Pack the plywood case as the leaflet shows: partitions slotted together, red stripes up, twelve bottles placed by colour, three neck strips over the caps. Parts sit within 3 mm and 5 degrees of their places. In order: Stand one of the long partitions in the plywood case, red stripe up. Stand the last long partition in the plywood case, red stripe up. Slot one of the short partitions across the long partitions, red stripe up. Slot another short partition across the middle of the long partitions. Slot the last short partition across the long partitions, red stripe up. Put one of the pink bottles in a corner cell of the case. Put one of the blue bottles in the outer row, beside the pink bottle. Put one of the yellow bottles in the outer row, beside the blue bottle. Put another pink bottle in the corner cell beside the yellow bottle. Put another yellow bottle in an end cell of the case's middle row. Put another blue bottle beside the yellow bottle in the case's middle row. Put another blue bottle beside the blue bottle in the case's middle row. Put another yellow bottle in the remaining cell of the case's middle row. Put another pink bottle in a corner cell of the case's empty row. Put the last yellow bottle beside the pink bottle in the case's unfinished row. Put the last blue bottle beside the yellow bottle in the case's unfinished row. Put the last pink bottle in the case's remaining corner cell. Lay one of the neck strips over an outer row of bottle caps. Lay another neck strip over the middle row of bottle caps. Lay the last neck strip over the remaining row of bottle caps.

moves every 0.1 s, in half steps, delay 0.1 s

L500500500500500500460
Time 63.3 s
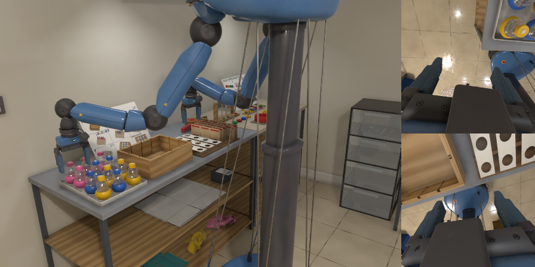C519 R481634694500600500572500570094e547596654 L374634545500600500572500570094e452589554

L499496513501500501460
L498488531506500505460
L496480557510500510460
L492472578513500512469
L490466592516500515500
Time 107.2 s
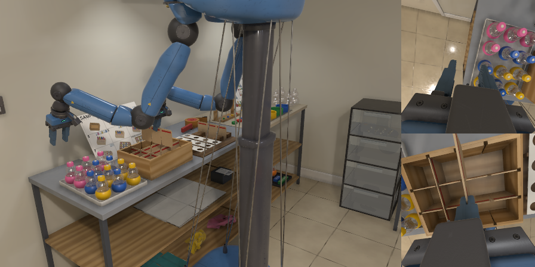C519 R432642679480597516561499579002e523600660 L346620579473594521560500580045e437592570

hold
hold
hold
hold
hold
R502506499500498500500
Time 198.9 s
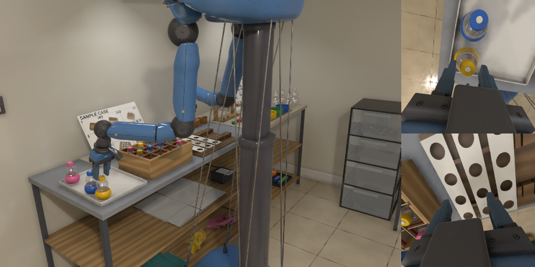C519 R474655737500600500574500568068e528599678 L385663581480597515561500579044e477603572

L500512500
L500506500
hold
hold
L500498500500500500483
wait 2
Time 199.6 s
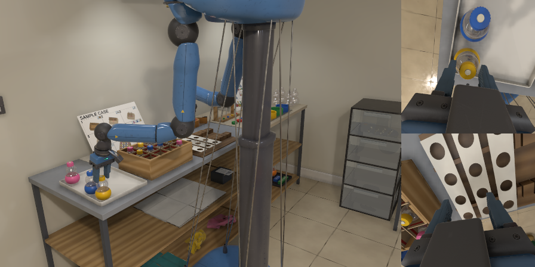C519 R474655737500600500574500568068e528599678 L385664582480597515561500579044e476603572

hold
hold
hold
hold
hold
L502476499
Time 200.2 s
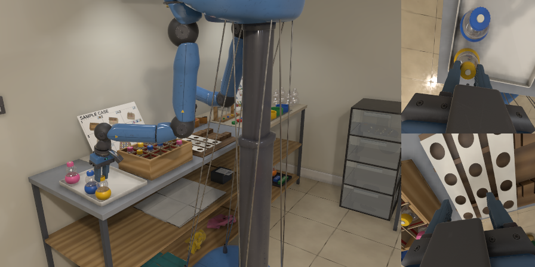C519 R474655737500600500574500568068e528599678 L385664582480597515561500579029e476603572

L503450500
L505424506
L511406517
L527408537
L542422556
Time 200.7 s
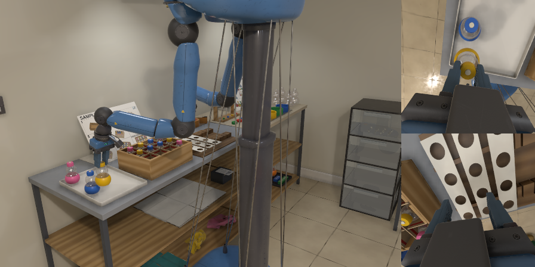C519 R474655737500600500574500568068e528599678 L386646584479597515561501579029e477603572

L551442572
L559458581
L563474586
L565486589
L566494590
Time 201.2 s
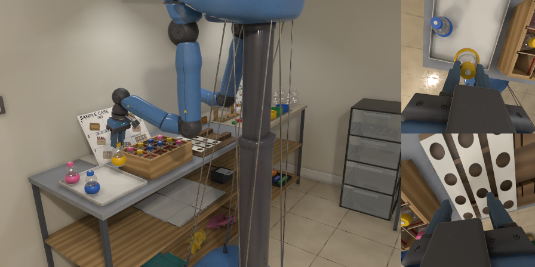C519 R474655737500600500574500568068e528599678 L404633608479597514561501579029e485603570

L566498590
L566500590
L565500592
L565500592
L565500592
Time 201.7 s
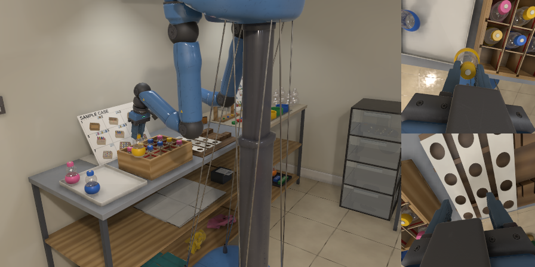C519 R474655737500600500574500568068e528599678 L420633630479597514561501579029e485603568

L566500590
L566500590
L566502590
L566502590
L566502590
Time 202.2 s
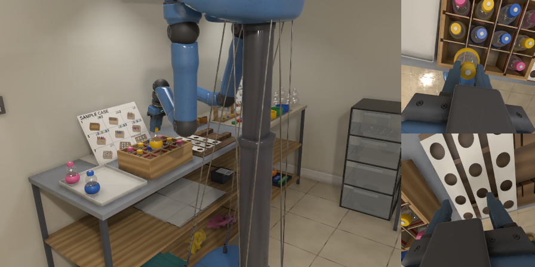C519 R474655737500600500574500568068e528599678 L438633655479597514561501579029e479603576

L564502587
L550504570
L537508550
L520506525
hold
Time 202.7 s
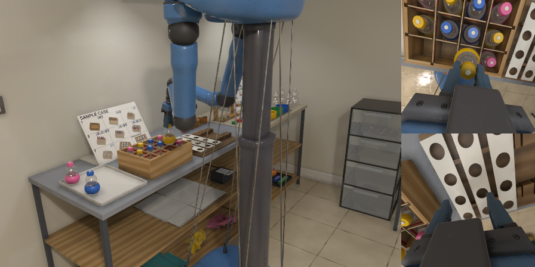C519 R474655737500600500574500568068e528599678 L452634674479597515561501579029e478602590

hold
hold
L498518501502500499500
L500538503
L500552500
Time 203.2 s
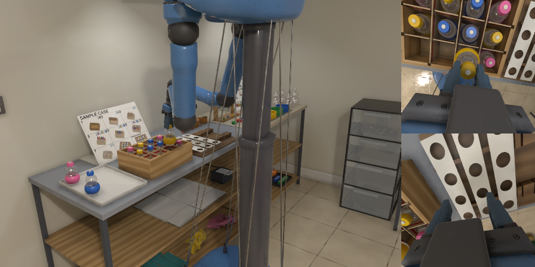C519 R474655737500600500574500568068e528599678 L451638674480597515561500579029e478602589

L500562500
L500568500
L500570500
L502566499
L502558499
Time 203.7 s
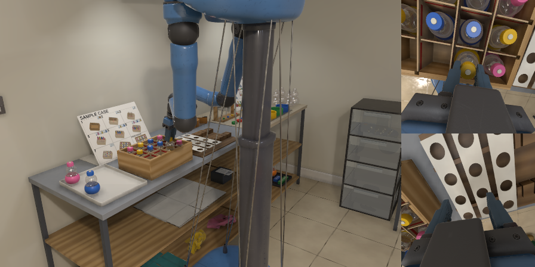C519 R474655737500600500574500568068e528599678 L451657674480597515561500579029e478602586

L500542500
L499524498
L499510498
L502502499
hold
